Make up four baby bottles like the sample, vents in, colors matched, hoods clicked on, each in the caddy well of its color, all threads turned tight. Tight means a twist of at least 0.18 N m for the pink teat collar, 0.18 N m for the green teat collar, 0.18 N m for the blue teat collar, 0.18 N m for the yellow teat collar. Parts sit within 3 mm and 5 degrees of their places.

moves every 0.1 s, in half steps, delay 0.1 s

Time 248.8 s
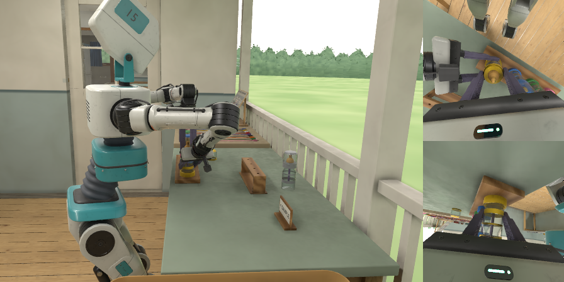C513 R473611611467557575409500460054e511539495 L474595609500600500436500577057e445538677

R500500500 L500500500500602500500
L500500500500602500500
L498500501500602500500e501500498
L500500500500600500500
L500500500500600500500
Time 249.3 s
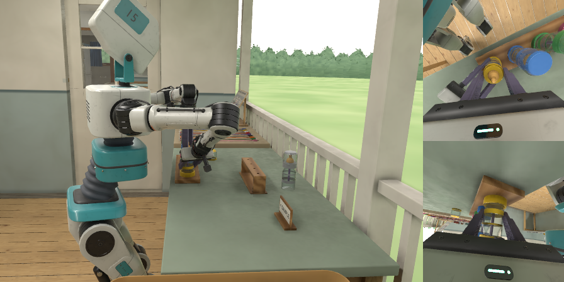C513 R473611611467557575409500460054e511539495 L474595609500600500537500593057e445540677

L500500500500594500513
L500500500502560499500
hold
L500500500500502500500
L500500500500492500500
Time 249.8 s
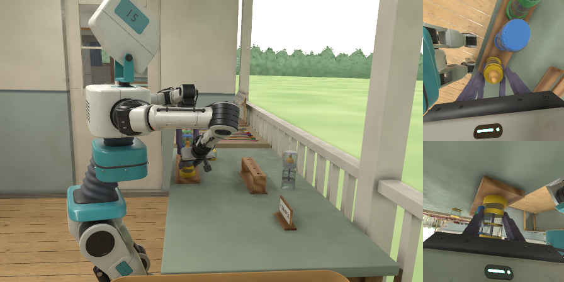C513 R473611611467557575409500460054e511539495 L474595609500600500580500560070e446542677

L500500500500458500500
L500500500500420500500
L500500500500400500500e497486503
L500500500500398500500
L501500502500398500500
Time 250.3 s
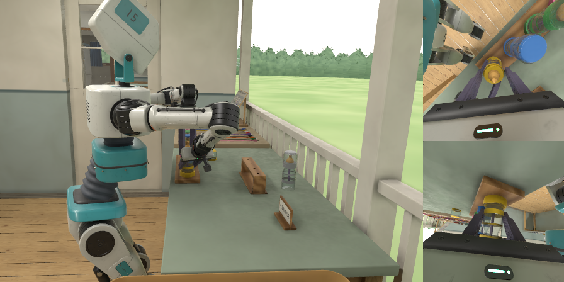C513 R473611611467557575409500460054e511539495 L474595609500600500531500595070e445540677

L500498500500398500500
L500500500500400500500
L500500500500400500500
L500500500500398500500e498486501
L500500500500398500500
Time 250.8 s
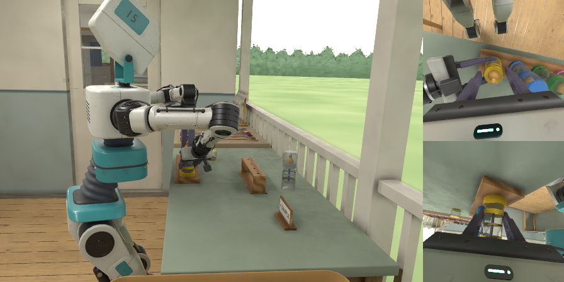C513 R473611611467558575409500460054e511539495 L474595609500600500440500580070e445538677

L500500500500398500500
L500500500500400500500
L500500500500400500500
L500500500500398500500e498482499
L500500500500398500500
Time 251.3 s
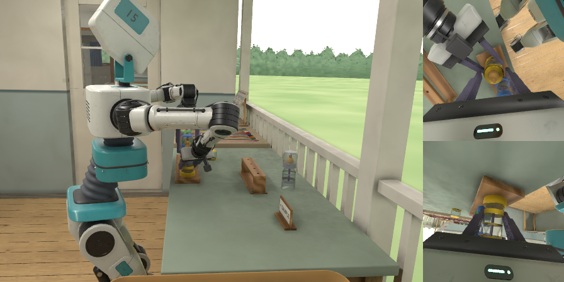C513 R473611611467557575409500460054e511539495 L474595609500600500400500497070e444535678

L500500500500398500500
L498500501500400500500
L500500500500400500500
L500500500500398500500e498482499
L500500500500398500500
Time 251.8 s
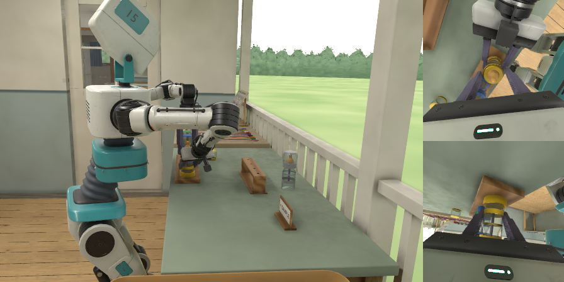C513 R473611611467558575409500460054e511539495 L474595609500600500446500416070e444531678

L499500498500398500500
L500500500500406500500
L500500500498442501500
L500500500498480501500
hold
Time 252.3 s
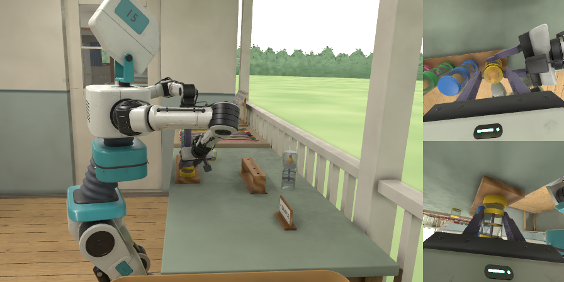C513 R473611611467557575409500460054e511539495 L474595609500600500517500401070e443529677

L500500500500500500460
L500500500500500500460
L500500500500500500460
hold
L500500500500502500460
L500500500500502500490
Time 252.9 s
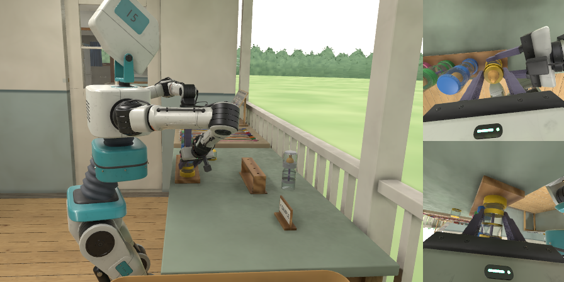C513 R473611611467557575409500460054e511539495 L474595609500600500517500402056e443529677

L500500500500500500490
L500500500500500500490
hold
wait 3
R500500500500500500504 L500500500500544500504
L500500500500588500500e502506499
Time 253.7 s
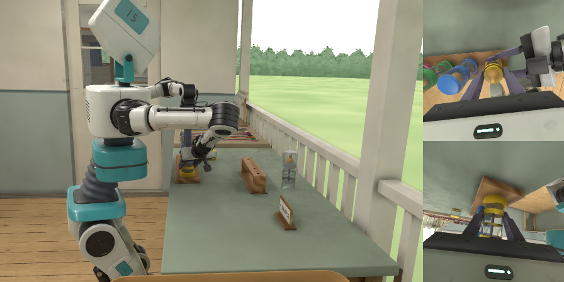C513 R473611611467557575409500460054e511539495 L474595609500600500513500401056e443529677

L500500500500602500500
L500500500500602500500
L500500500500604500500
L500500500500604500500
L500500500500604500500e503508497
